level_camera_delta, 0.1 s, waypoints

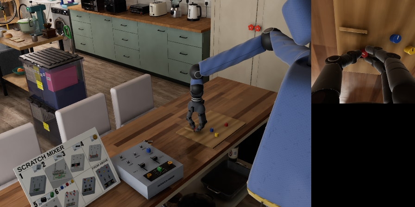R 194 1055 1765, -2 100 0, 77 1 -64, 8, tips 0 -15 176, 15 15 177, -15 16 178. Base. Camera 1087, -2 45 89, 100 5 0

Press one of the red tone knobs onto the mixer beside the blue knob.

R500499500500500500492t500509496i500493497m500492497 B500500500
